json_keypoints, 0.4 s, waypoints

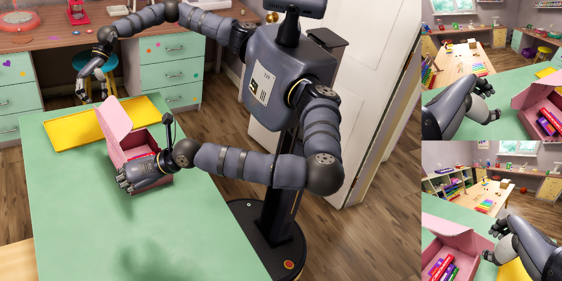R 622 -234 1078, -8 57 -82, 99 14 0, 37, tips 15 21 124, 21 73 125, 4 73 125, -12 73 122, -27 76 109. L 601 160 1076, -3 -57 -82, -100 4 1, 37, tips 15 -21 125, 21 -72 125, 4 -73 125, -13 -73 122, -27 -75 109. Base. Camera 780 917 1853, -36 -67 -64, -91 42 7
{"right": {"points": [631.0, -302.4, 1175.9, 593.5, -238.4, 1077.4, 649.9, -230.3, 1077.6], "thumb": [15.1, 20.9, 124.2], "index": [20.7, 72.9, 125.2], "middle": [4.4, 72.7, 124.9], "ring": [-12.4, 73.4, 121.9], "little": [-27.4, 75.5, 109.3]}, "left": {"points": [603.7, 228.9, 1174.7, 572.2, 161.2, 1076.5, 629.0, 159.0, 1076.3], "thumb": [14.9, -20.9, 124.6], "index": [20.5, -72.5, 125.3], "middle": [4.2, -72.9, 125.0], "ring": [-12.6, -73.4, 121.7], "little": [-27.4, -75.5, 109.5]}, "base": [0.0, 0.0, 0.000]}

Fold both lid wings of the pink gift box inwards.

{"right": {"points": [634.4, -299.1, 1166.3, 595.9, -235.6, 1067.8, 652.3, -226.8, 1068.0], "thumb": [15.2, 20.4, 124.1], "index": [20.7, 72.7, 125.2], "middle": [4.4, 73.1, 124.7], "ring": [-12.3, 73.2, 121.9], "little": [-27.6, 75.0, 109.4]}, "left": {"points": [603.8, 218.1, 1169.6, 572.3, 150.4, 1071.5, 629.1, 148.2, 1071.2], "thumb": [14.8, -20.9, 124.6], "index": [20.6, -72.1, 125.6], "middle": [3.4, -73.2, 125.0], "ring": [-12.6, -73.6, 121.7], "little": [-27.5, -75.3, 109.5]}}
